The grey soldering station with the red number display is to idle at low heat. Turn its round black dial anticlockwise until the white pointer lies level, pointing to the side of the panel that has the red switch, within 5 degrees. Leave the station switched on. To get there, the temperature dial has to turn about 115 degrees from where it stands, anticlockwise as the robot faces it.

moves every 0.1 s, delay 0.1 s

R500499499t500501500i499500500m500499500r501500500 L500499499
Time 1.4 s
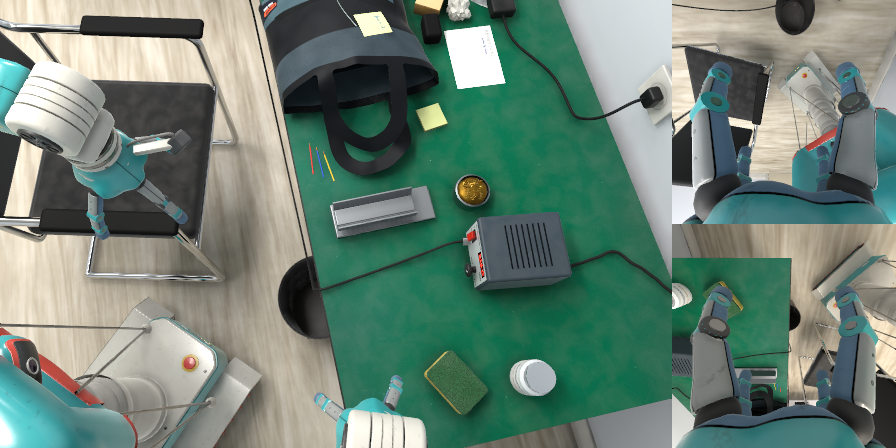C574 R510679233500600500416500554126t500427623i572500623m500572623r428500623e494644166 L432665312500600500584500446126t500573623i573500623m500427623r427500623e363624327

R500500501502500501500t500509500i491500500m500491500r509500500
R502502504505499502500t500512500i488500500m500488500r512500500
R503504507508498503500t500511500i489500500m500489500r511500500
R505506511511497505500t500508499i490500499m500490499r510500499
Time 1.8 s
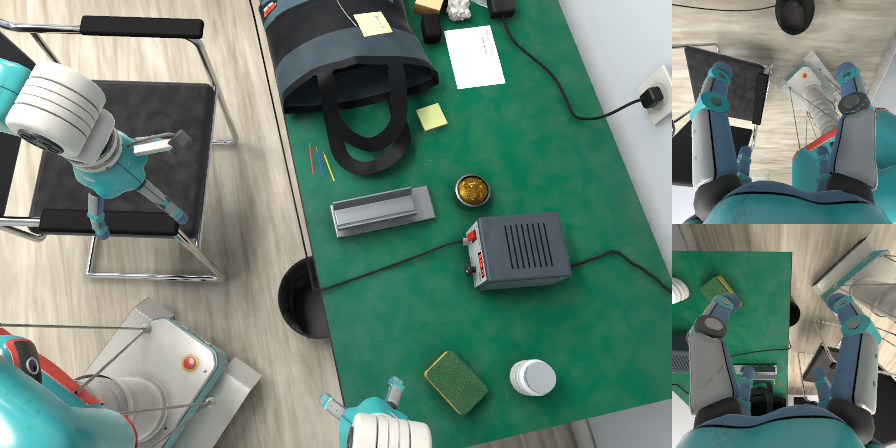C574 R511680235498600505415495553112t500437624i563500624m500563624r437500624e494645165 L432665312500600500584500446126t500573623i573500623m500427623r427500623e363624327

R506509514515496506500t500506500i489500500m500489500r511500500
R507512517519495507500t500505500i489500500m500489500r511500500
R508514519523495507500t500505500i488500500m500488500r512500500
R509516521525496506500t500507500i489500500m500489500r511500500 L499498500
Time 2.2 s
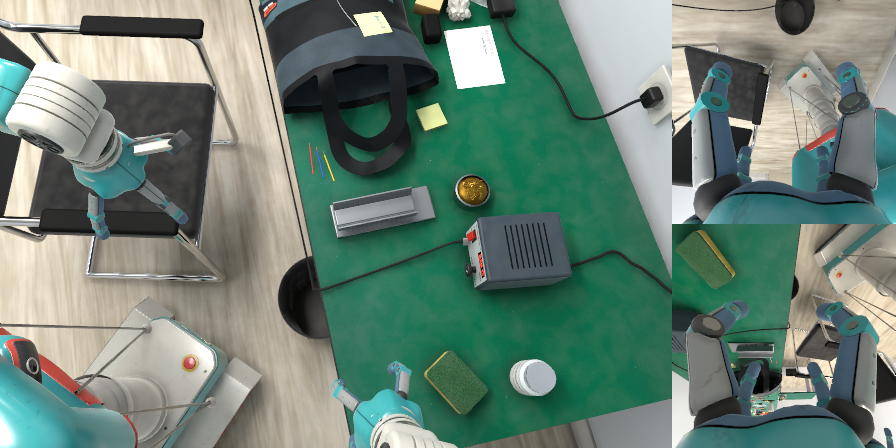C574 R514685242487595528413476543092t500445623i551500623m500551623r449500623e493647163 L432665312500600500584500446126t500573623i573500623m500427623r427500623e363624327

R510516522526498505500t500508500i489500500m500489500r511500500
R510517522527499504500t500509500i488500500m500488500r512500500e498514490
R510517522527500502500t500508500i488500500m500488500r512500500e499515491
R510518523527502500500t500509500i488500500m500488500r512500500
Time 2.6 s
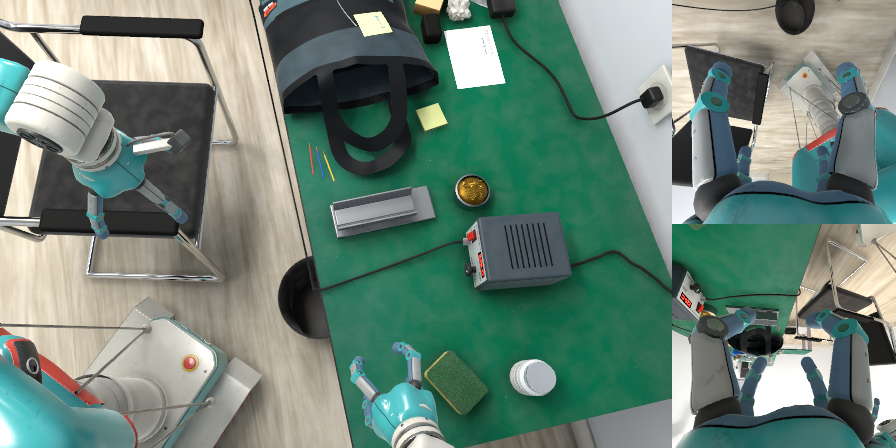C574 R518692253480576562414456527070t500454623i538500624m500538624r462500624e492652158 L432665312500600500584500446126t500573623i573500623m500427623r427500623e363624327

R510519523527505498500t500512500i492500500m500492500r508500500
R512520523526508497500t500512500i494500500m500494500r506500500
R513521524524511493500t500512500i495500500m500495500r505500500 L500499499
R514523525521514490500t500504499i491500498m500491498r509500498
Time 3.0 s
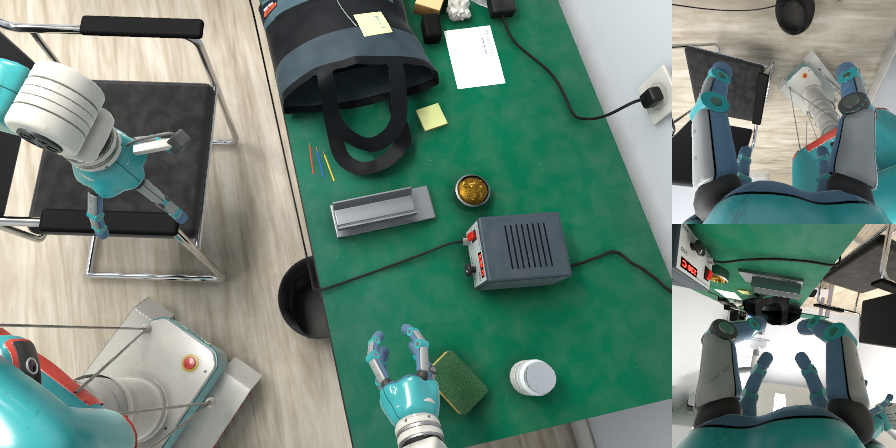C574 R523701264489547588414451516047t500468623i528500624m500528624r472500624e493659156 L432665312500600500584500446126t500573623i573500623m500427623r427500623e363624327

R513524526515515486500t500514495i477500490m500477490r523500490
R511524526508516482500t500504499i495500498m500495498r505500498
R510522525504518480500t500511496i489500495m500489495r511500495
R511520522501520481500t500497503i512500505m500512505r488500505
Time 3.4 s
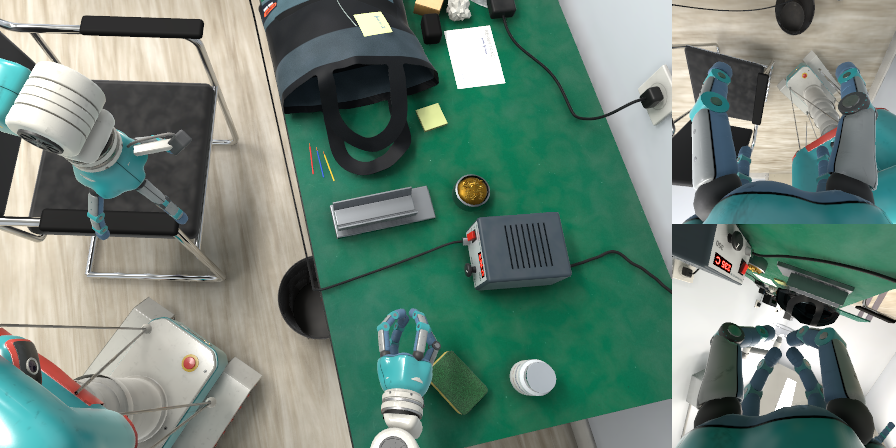C574 R529712276519529594409468528023t500478621i514500619m500514619r486500619e496674159 L432665312500600500584500446126t500573623i573500623m500427623r427500623e363624327

R511519518497521483500e515507530
R511519515494522484500t500495503e513516530
R510520512489521486500
R509517510486519487500t500499500
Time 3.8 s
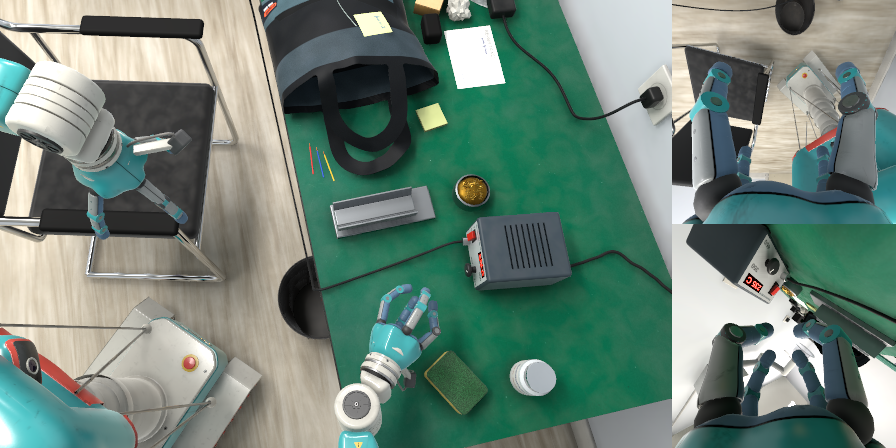C574 R535721284553525581417493556035t500475623i524500623m500524623r476500623e502679171 L432665312500600500584500446126t500573623i573500623m500427623r427500623e363624327

R508515509483518488500
R507513507481516489500
R505511506480514490500
R505509504480513491500
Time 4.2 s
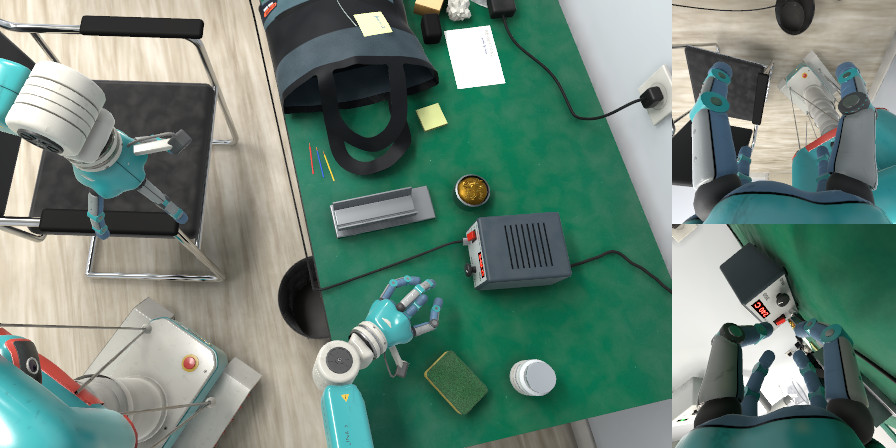C574 R539728288575532558435523572037t500475623i525500623m500525623r475500623e505687186 L432665312500600500584500446126t500573623i573500623m500427623r427500623e363624327

R504507503482511492500
R503505502485508494500
R502503501489506495500
R502501500492505496500
